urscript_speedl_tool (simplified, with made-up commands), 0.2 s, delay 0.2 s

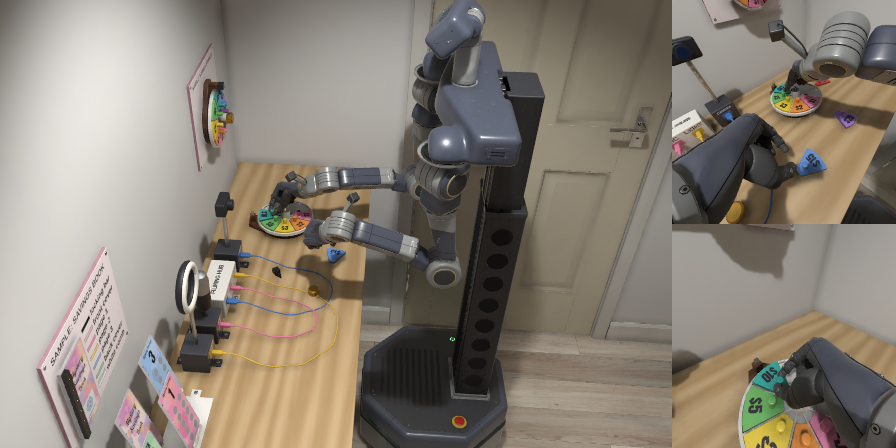R -189 1295 1721, -53 82 -20, -44 -7 89, 1, tips 15 36 124, 17 58 126, 6 45 62, -11 42 56, -22 42 51. L -17 1252 1518, 25 88 40, 85 0 -53, 8, tips 15 -30 124, 15 -63 125, 6 -44 74, -10 -40 66, -21 -39 60. Base. Camera 2148, 0 62 79, 100 -1 0

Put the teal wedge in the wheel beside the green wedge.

right: speedl(in_tool([0.001, 0.001, 0.005, 0.02, -0.06, 0.03]), a=5)
right: rq_move(255)
right: set_thumb([0.007, -0.001, 0.005])
right: set_index([0.000, 0.000, 0.000])
right: set_middle([0.000, 0.000, 0.000])
right: set_ring([0.000, 0.000, 0.000])
right: set_little([0.000, 0.000, 0.000])
left: speedl(in_tool([0.000, 0.000, 0.000, 0.00, 0.00, 0.00]), a=5)
left: rq_move(235)
left: set_thumb([0.000, 0.000, 0.000])
left: set_index([0.000, 0.000, 0.000])
left: set_middle([0.000, 0.000, 0.000])
left: set_ring([0.000, 0.000, 0.000])
left: set_little([0.000, 0.000, 0.000])
set_base([0.000, 0.000, 0.00])
